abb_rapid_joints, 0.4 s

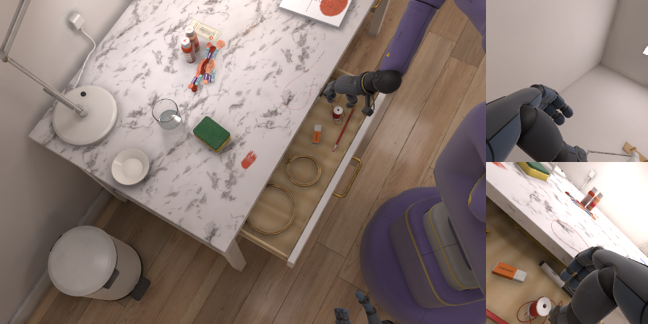R joints -19 82 -24 124 8 -64 114, 323 -468 746, 0 0 -100, 71 -71 0, 37, tips 16 14 105, 26 67 107, 7 67 107. L joints 14 15 -27 88 3 35 100, 511 89 942, 24 -89 38, -83 -39 -38, 45, tips 16 -10 106, 26 -70 107, 7 -70 107. Torso joints 310. Camera 675 90 1976, -2 -34 -94, -97 25 -7
T_ROB_R: MoveAbsJ [-18.9,81.9,-24.1,124.4,7.7,-64.4,113.8], vmax, fine, tool0;
T_ROB_R: g_MoveTo 37.2;
T_ROB_R: Set_thumb [16.5,13.9,105.5];
T_ROB_R: Set_index [26.3,66.7,106.6];
T_ROB_R: Set_middle [7.2,66.7,106.6];
T_ROB_L: MoveAbsJ [14.1,14.6,-27.0,88.4,3.5,35.5,99.8], vmax, fine, tool0;
T_ROB_L: g_MoveTo 44.8;
T_ROB_L: Set_thumb [16.5,-10.0,105.8];
T_ROB_L: Set_index [26.3,-70.3,106.6];
T_ROB_L: Set_middle [7.2,-70.3,106.6];
Set_torso [310.5];

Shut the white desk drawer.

T_ROB_R: MoveAbsJ [-19.4,83.3,-23.8,125.3,8.2,-64.6,114.8], vmax, fine, tool0;
T_ROB_R: g_MoveTo 35.3;
T_ROB_R: Set_thumb [16.5,15.9,105.5];
T_ROB_R: Set_index [26.3,65.7,106.6];
T_ROB_R: Set_middle [7.2,65.7,106.6];
T_ROB_L: g_MoveTo 44.4;
T_ROB_L: Set_thumb [16.8,-9.7,105.9];
T_ROB_L: Set_index [26.3,-70.5,106.7];
T_ROB_L: Set_middle [7.2,-70.8,106.7];
